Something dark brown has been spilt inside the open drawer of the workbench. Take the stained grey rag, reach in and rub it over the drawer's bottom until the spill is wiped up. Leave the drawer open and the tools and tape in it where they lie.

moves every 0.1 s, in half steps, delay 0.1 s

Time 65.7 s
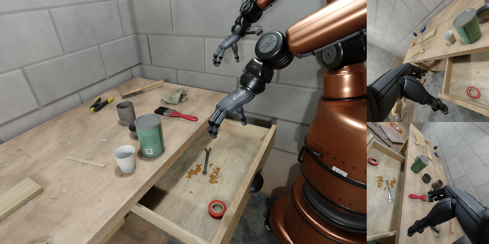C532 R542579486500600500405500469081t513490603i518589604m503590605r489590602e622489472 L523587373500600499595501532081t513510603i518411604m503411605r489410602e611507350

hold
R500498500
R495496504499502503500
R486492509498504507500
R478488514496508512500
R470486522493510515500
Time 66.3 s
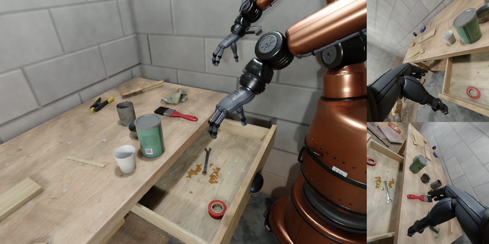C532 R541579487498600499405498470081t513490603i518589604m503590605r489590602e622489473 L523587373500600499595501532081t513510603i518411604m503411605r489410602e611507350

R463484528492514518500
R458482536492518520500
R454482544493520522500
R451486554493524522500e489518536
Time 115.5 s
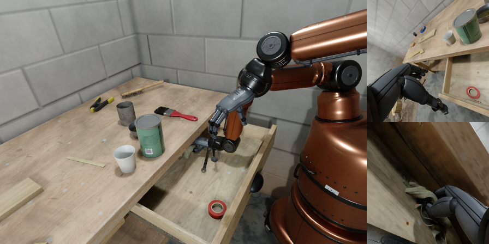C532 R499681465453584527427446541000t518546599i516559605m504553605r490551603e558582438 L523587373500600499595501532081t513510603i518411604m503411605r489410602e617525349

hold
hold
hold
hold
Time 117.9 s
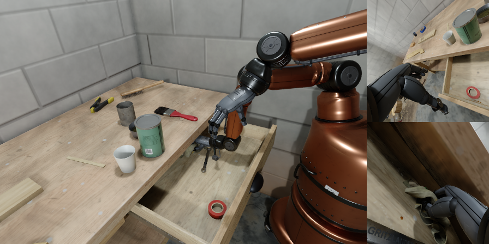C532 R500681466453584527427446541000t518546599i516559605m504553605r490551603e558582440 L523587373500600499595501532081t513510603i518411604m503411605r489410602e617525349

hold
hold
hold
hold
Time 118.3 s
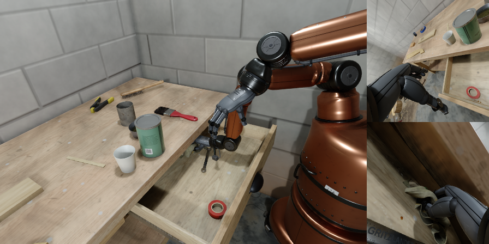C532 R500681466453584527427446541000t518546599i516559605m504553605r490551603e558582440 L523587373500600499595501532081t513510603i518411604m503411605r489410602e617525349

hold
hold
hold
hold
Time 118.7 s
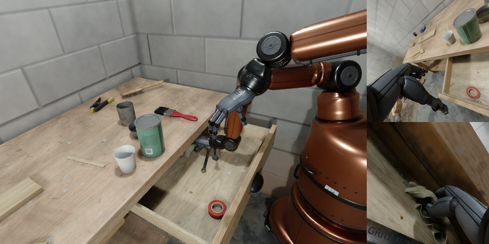C532 R500681466453584527427446541000t518546599i516559605m504553605r490551603e558582440 L523587373500600499595501532081t513510603i518411604m503411605r489410602e617525349

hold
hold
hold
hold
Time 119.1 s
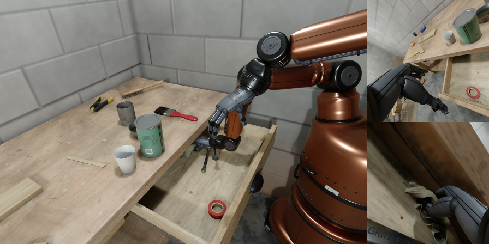C532 R500681466453584527427446541000t518546599i516559605m504553605r490551603e558582440 L523587373500600499595501532081t513510603i518411604m503411605r489410602e617525349

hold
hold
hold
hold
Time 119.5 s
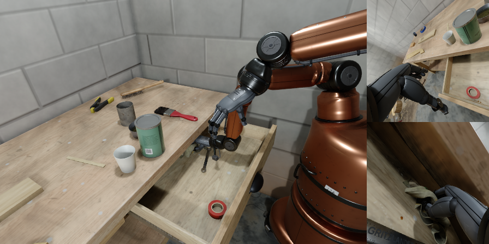C532 R500681466453584527427446541000t518546599i516559605m504553605r490551603e558582440 L523587373500600499595501532081t513510603i518411604m503411605r489410602e617525349

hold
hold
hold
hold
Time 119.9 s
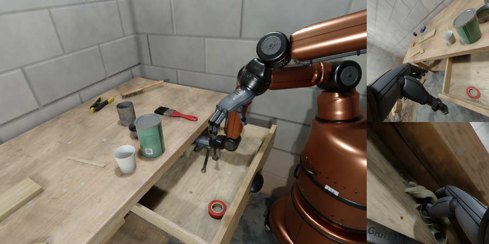C532 R500681466453584527427446541000t518546599i516559605m504553605r490551603e558582440 L523587373500600499595501532081t513510603i518411604m503411605r489410602e617525349

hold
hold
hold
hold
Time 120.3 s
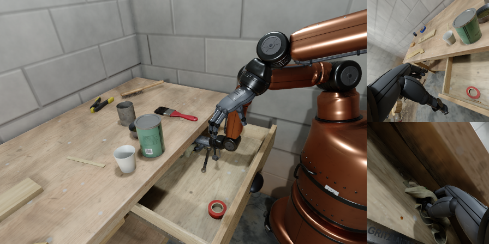C532 R500681466453584527427446541000t518546599i516559605m504553605r490551603e558582440 L523587373500600499595501532081t513510603i518411604m503411605r489410602e617525349

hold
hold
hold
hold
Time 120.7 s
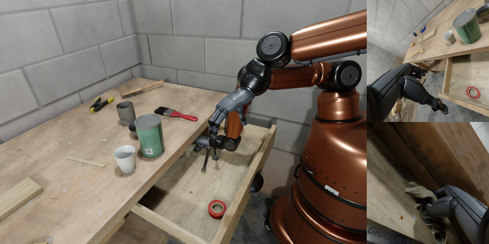C532 R500681466453584527427446541000t518546599i516559605m504553605r490551603e558582440 L523587373500600499595501532081t513510603i518411604m503411605r489410602e617525349

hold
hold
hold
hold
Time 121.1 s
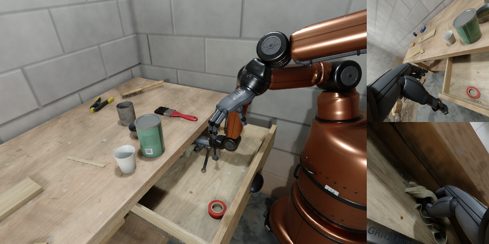C532 R500681466453584527427446541000t518546599i516559605m504553605r490551603e558582440 L523587373500600499595501532081t513510603i518411604m503411605r489410602e617525349

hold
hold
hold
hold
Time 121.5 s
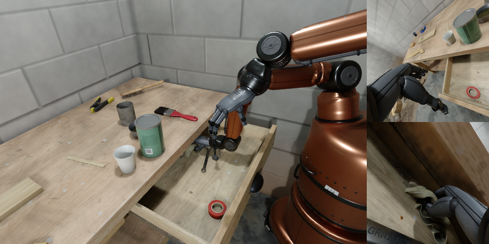C532 R500681466453584527427446541000t518546599i516559605m504553605r490551603e558582440 L523587373500600499595501532081t513510603i518411604m503411605r489410602e617525349

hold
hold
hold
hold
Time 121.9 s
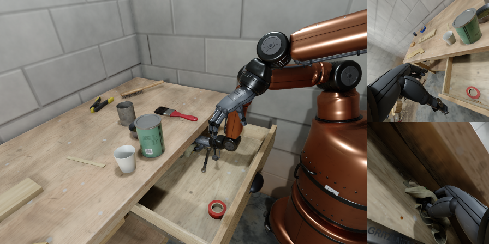C532 R500681466453584527427446541000t518546599i516559605m504553605r490551603e558582440 L523587373500600499595501532081t513510603i518411604m503411605r489410602e617525349

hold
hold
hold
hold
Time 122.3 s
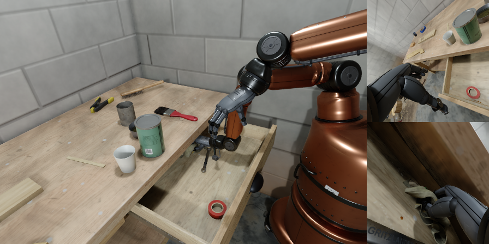C532 R500681466453584527427446541000t518546599i516559605m504553605r490551603e558582440 L523587373500600499595501532081t513510603i518411604m503411605r489410602e617525349

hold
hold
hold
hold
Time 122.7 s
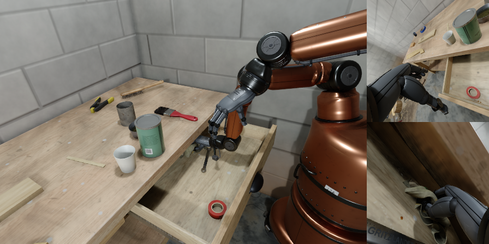C532 R500681466453584527427446541000t518546599i516559605m504553605r490551603e558582440 L523587373500600499595501532081t513510603i518411604m503411605r489410602e617525349

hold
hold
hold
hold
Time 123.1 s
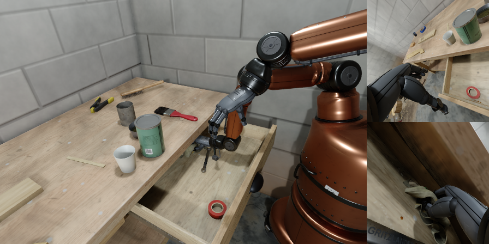C532 R500681466453584527427446541000t518546599i516559605m504553605r490551603e558582440 L523587373500600499595501532081t513510603i518411604m503411605r489410602e617525349

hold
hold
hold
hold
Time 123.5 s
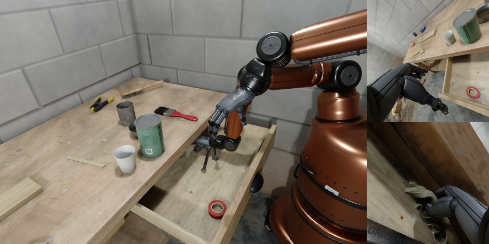C532 R500681466453584527427446541000t518546599i516559605m504553605r490551603e558582440 L523587373500600499595501532081t513510603i518411604m503411605r489410602e617525349

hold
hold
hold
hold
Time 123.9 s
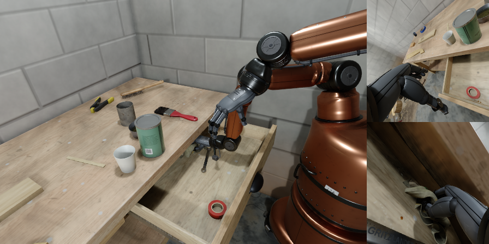C532 R500681466453584527427446541000t518546599i516559605m504553605r490551603e558582440 L523587373500600499595501532081t513510603i518411604m503411605r489410602e617525349

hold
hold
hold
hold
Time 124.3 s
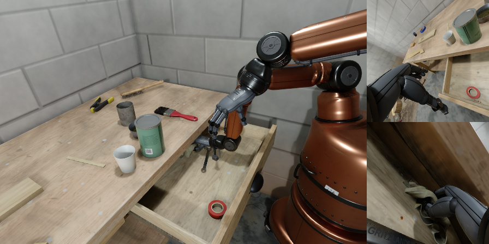C532 R500681466453584527427446541000t518546599i516559605m504553605r490551603e558582440 L523587373500600499595501532081t513510603i518411604m503411605r489410602e617525349

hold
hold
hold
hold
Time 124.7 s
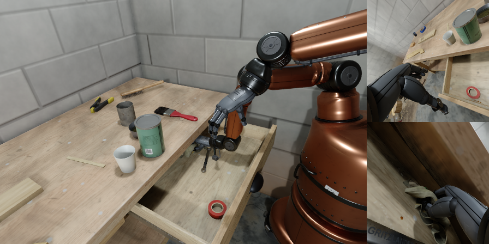C532 R500681466453584527427446541000t518546599i516559605m504553605r490551603e558582440 L523587373500600499595501532081t513510603i518411604m503411605r489410602e617525349

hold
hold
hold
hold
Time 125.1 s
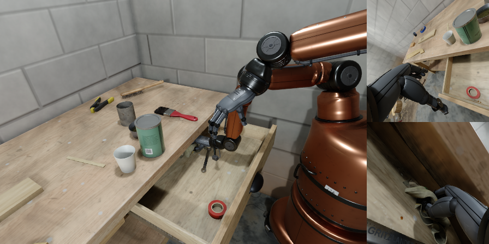C532 R500681466453584527427446541000t518546599i516559605m504553605r490551603e558582440 L523587373500600499595501532081t513510603i518411604m503411605r489410602e617525349

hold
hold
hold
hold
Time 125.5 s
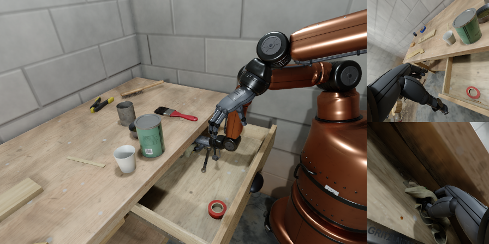C532 R500681466453584527427446541000t518546599i516559605m504553605r490551603e558582440 L523587373500600499595501532081t513510603i518411604m503411605r489410602e617525349

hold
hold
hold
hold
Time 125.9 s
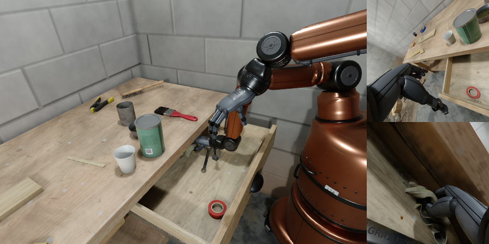C532 R500681466453584527427446541000t518546599i516559605m504553605r490551603e558582440 L523587373500600499595501532081t513510603i518411604m503411605r489410602e617525349

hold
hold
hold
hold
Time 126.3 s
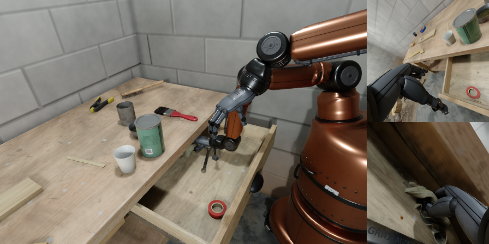C532 R500681466453584527427446541000t518546599i516559605m504553605r490551603e558582440 L523587373500600499595501532081t513510603i518411604m503411605r489410602e617525349

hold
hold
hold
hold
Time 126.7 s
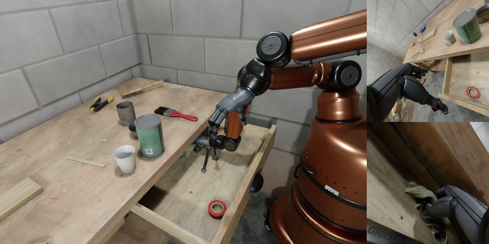C532 R500681466453584527427446541000t518546599i516559605m504553605r490551603e558582440 L523587373500600499595501532081t513510603i518411604m503411605r489410602e617525349

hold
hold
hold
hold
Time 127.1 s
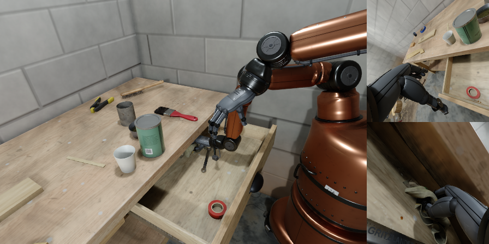C532 R500681466453584527427446541000t518546599i516559605m504553605r490551603e558582440 L523587373500600499595501532081t513510603i518411604m503411605r489410602e617525349

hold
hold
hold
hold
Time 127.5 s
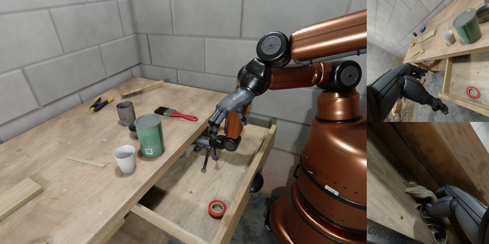C532 R500681466453584527427446541000t518546599i516559605m504553605r490551603e558582440 L523587373500600499595501532081t513510603i518411604m503411605r489410602e617525349

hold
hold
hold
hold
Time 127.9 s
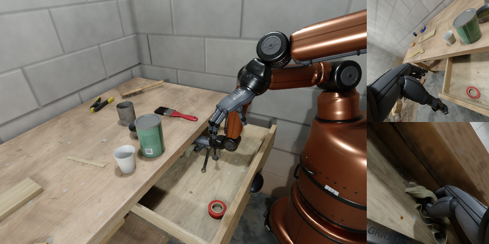C532 R500681466453584527427446541000t518546599i516559605m504553605r490551603e558582440 L523587373500600499595501532081t513510603i518411604m503411605r489410602e617525349

R503504484
R502500465499498498500
R503496448500496500500
R502492440501494502500
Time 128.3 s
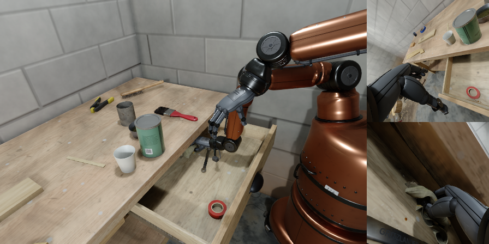C532 R500681463453584527427446541000t518545599i516559605m504553605r490551603e558582438 L523587373500600499595501532081t513510603i518411604m503411605r489410602e617525349

R502488440
R503482444501496502500
R515470454500496500500
R527458469499498496500
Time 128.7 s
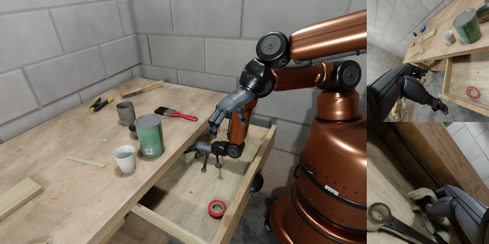C532 R500678450451583525426445538000t518545599i516559605m504553605r490551603e559580431 L523587373500600499595501532081t513510603i518411604m503411605r489410602e617525349

R538450482495500491500
R547448489493502486500
R551450501491504480500
R554454508487504475500
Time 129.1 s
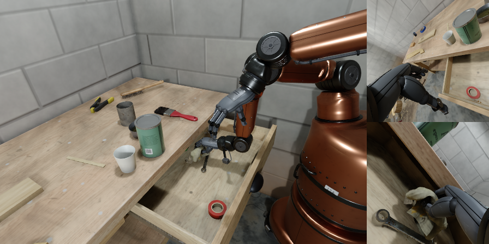C532 R508668445456587522422451540000t518545599i516559605m504553605r490551603e562566430 L523587373500600499595500532081t513510603i518411604m503411605r489410602e617525349

R555458512484504472500
R551460511486504473500
R539468509490504478500
R527478505492502484500
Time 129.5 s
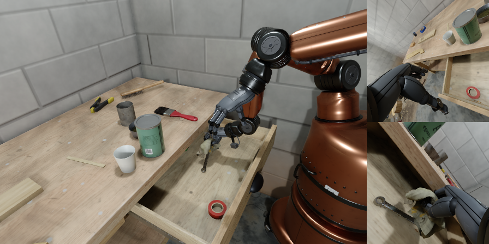C532 R520659447475596514416471546000t518545599i516559605m504553605r490551603e568548437 L523587373500600499595501532081t513510603i518411604m503411605r489410602e617525349

R514490503
R505496502
hold
hold
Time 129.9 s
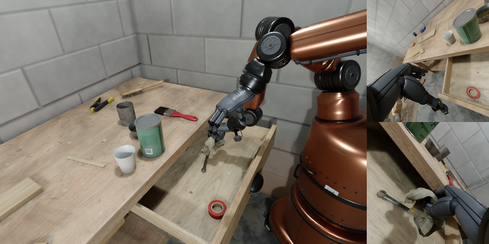C532 R525656447482598510415479548000t518545599i516559605m504553605r490551603e571542440 L523587373500600499595501532081t513510603i518411604m503411605r489410602e617525349

hold
hold
hold
hold
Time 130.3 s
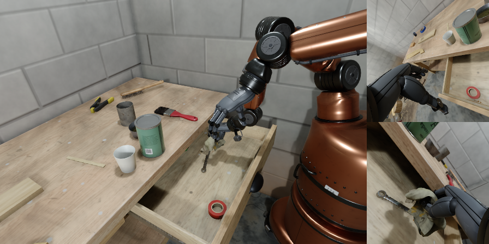C532 R524656448482598511415479548000t518545599i516559605m504553605r490551603e571542440 L523587373500600499595501532081t513510603i518411604m503411605r489410602e617525349

hold
R509498512499504496500
R520498525495510493500
R533498537493514492500
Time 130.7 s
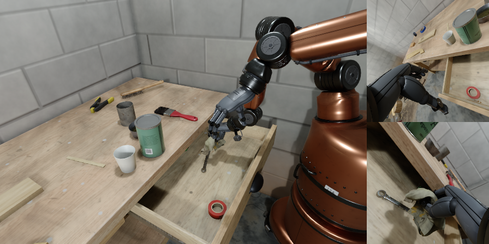C532 R525656448483598510415480549000t518545599i516559605m504553605r490551603e571542441 L523587373500600499595501532081t513510603i518411604m503411605r489410602e617525349

R542498546492518490500t500521485
R544496552492520490500
R544496550494520489500
R536498540494516489500
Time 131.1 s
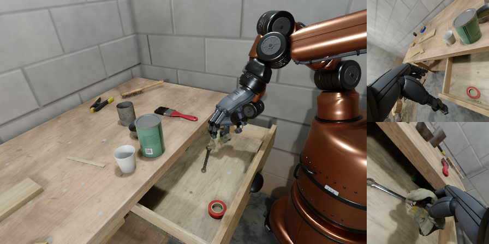C532 R534656458491599506421489561000t518545599i516559605m504553605r490551603e573538447 L523587373500600499595501532081t513510603i518411604m503411605r489410602e617525349

R525498529495510493500
R512498517499506496500
hold
R500500500500500500500
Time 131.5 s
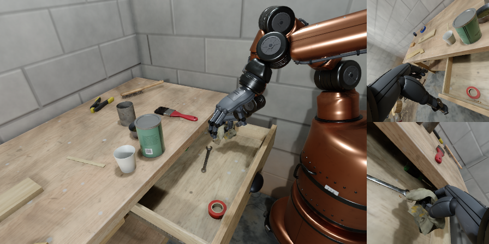C532 R540656464496600504427495568000t518545599i516559605m504553605r490551603e575536451 L523587373500600499595501532081t513510603i518411604m503411605r489410602e617525349

hold
hold
hold
hold
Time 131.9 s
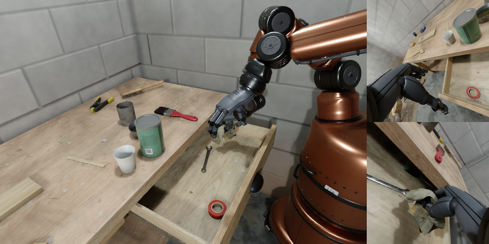C532 R540656465496600504427495568000t518545599i516559605m504553605r490551603e575536451 L523587373500600499595501532081t513510603i518411604m503411605r489410602e617525349

hold
hold
hold
hold
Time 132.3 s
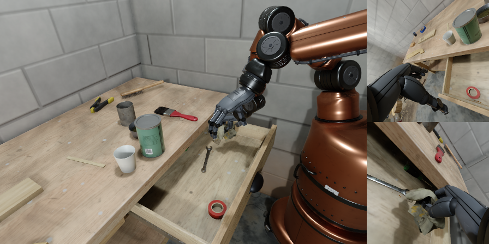C532 R540656464496600504427495568000t518545599i516559605m504553605r490551603e575536451 L523587373500600499595501532081t513510603i518411604m503411605r489410602e617525349

hold
hold
R501478508501494502500
R502456516501488504500
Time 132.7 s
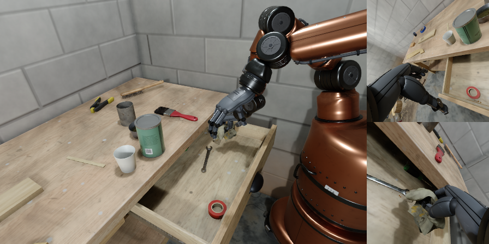C532 R540656464496600504427495568000t518545599i516559605m504553605r490551603e575536451 L523587373500600499595501532081t513510603i518411604m503411605r489410602e617525349

R502432525502482506500
R502414529505478507500
R502404535505474507500
R499404539505474507500
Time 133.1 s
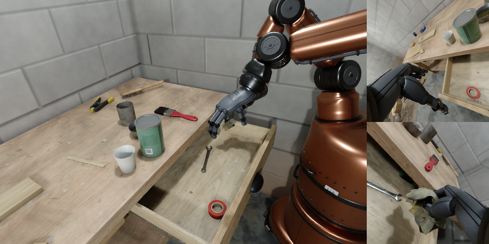C532 R540642469492600505419491558000t518545599i516559605m504553605r490551603e587525459 L523587373500600499595500532081t513510603i518411604m503411605r489410602e617525349

R489412546505476507500
R475420556504480505500
R458438566503486501500
R445456571500492500500
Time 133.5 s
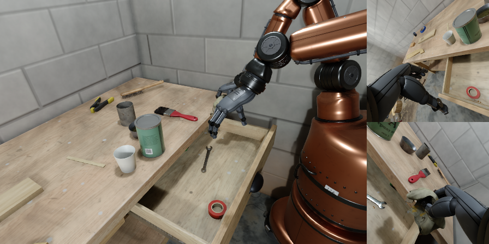C532 R537623480487599506410485542000t518545599i516559605m504553605r490551603e607516470 L523587373500600499595501532081t513510603i518411604m503411605r489410602e617525349

R433476573
R428494573499502498500
R426502573499506496500
R426502571499506496500
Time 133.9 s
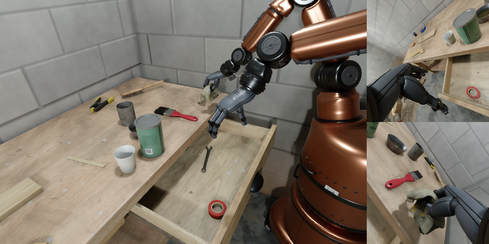C532 R523617496487599505409486539000t518545599i516559605m504552605r490551603e603518472 L523587373500600499595501532081t513510603i518411604m503411605r489410602e617525349

R426502571499506498500
R426502571497506499500
R426502573497506497500
R426504573499506496500
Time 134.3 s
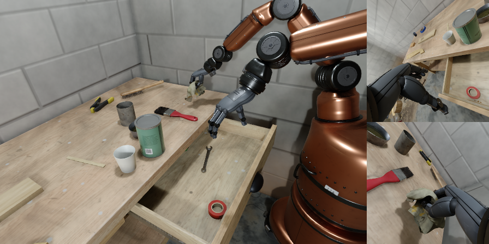C532 R507618512491599504410490543000t518545599i516559605m504553605r490551603e590528474 L523587373500600499595501532081t513510603i518411604m503411605r489410602e617525349

R427510569499506498500
R434518564499508498500
R447534549499508498500
R461550533500508500500
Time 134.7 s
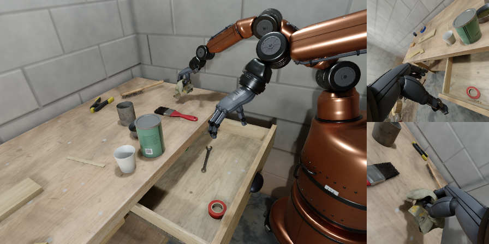C532 R492621527494600503412494548000t518545599i516559605m504553605r490551603e576545477 L523587373500600499595501532081t513510603i518411604m503411605r489410602e617525349

R474558522500508500500
R483558512500506500500
R488554509500504500500
R491544505500504500500
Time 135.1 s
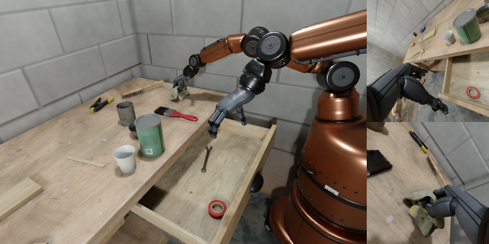C532 R485633532496600503415495552000t518545599i516559605m504553605r490551603e568560479 L523587373500600499595501532081t513510603i518411604m503411605r489410602e617525349

R494526502
hold
hold
hold
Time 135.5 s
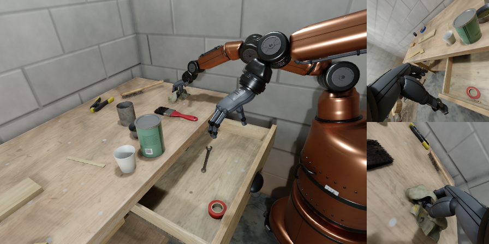C532 R484639533496600503416495554000t518545599i516559605m504552605r490551603e567566479 L523587373500600499595501532081t513510603i518411604m503411605r489410602e617525349

Rt500521486
Rt497506497i501489498m500499499r499509502
Rt495472508i502512503m500519503r499523503
Rt495448505i502526500m500533501r500533500
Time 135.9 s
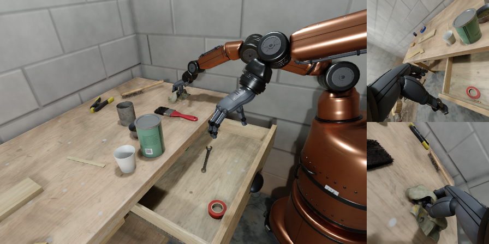C532 R484639533495600503416494554000t518545599i516559605m504553605r490552603e567565479 L523587373500600499595501532081t513510603i518411604m503411605r489410602e617525349

Rt496445501i502531497m500531500r501527498
Rt499462495i501525494m500521498r501516498
Rt500485496i500510497m500509498r500509498
Rt500497499i500501500
